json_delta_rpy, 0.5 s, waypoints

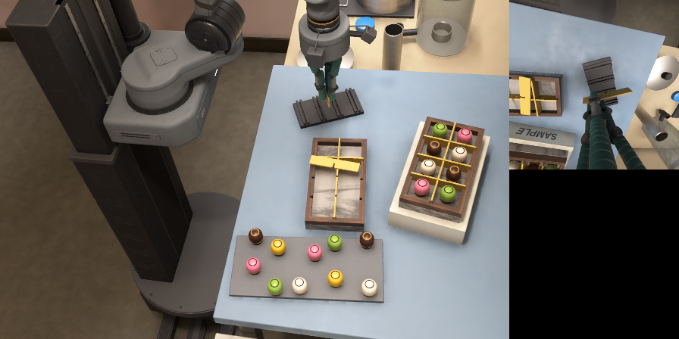R 424 57 937, 1 0 -100, -78 62 -1, 8. Base. Camera 571 -888 1947, -21 57 -80, 97 19 -12

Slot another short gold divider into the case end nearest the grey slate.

{"arm": {"position": {"x": 32.0, "y": -103.3, "z": 4.6}, "rotation": {"roll": -0.2, "pitch": 0.4, "yaw": 32.0}, "grip": 0.00}, "base": {"forward": 0.0, "left": -0.2, "turn_left": 0.0}}
